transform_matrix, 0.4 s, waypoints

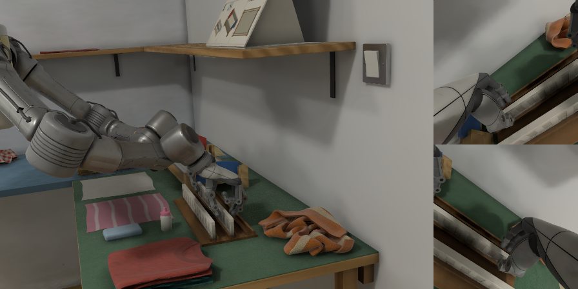R 632 -358 58, 0 0 -100, 100 -5 0, 25, tips 15 30 134, 26 71 135, 7 72 135, -11 44 71. L 642 -128 58, 0 0 -100, -100 5 0, 25, tips 15 -30 134, 26 -72 135, 6 -71 135, -11 -44 71. Base. Camera 253 -1503 517, 30 93 -22, 95 -32 -7
right matrix: 0.046 0.999 -0.004 0.632 0.999 -0.046 0.003 -0.358 0.003 -0.005 -1.000 0.058; gripper: 0.025; thumb: 0.015 0.030 0.134; index: 0.026 0.071 0.135; middle: 0.007 0.072 0.135; ring: -0.011 0.044 0.071
left matrix: -0.045 -0.999 0.002 0.642 -0.999 0.045 0.000 -0.128 0.000 -0.002 -1.000 0.058; gripper: 0.025; thumb: 0.015 -0.030 0.134; index: 0.026 -0.072 0.135; middle: 0.006 -0.071 0.135; ring: -0.011 -0.044 0.071
base: 0.000 0.000 0.000

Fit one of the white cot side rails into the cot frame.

right matrix: 0.046 0.999 -0.002 0.631 0.999 -0.046 0.004 -0.358 0.004 -0.002 -1.000 0.046; gripper: 0.012; thumb: 0.017 0.038 0.134; index: 0.026 0.064 0.135; middle: 0.007 0.065 0.135
left matrix: -0.045 -0.999 0.003 0.642 -0.999 0.045 -0.002 -0.129 0.002 -0.003 -1.000 0.047; gripper: 0.011; thumb: 0.017 -0.038 0.134; index: 0.026 -0.064 0.135; middle: 0.006 -0.064 0.135
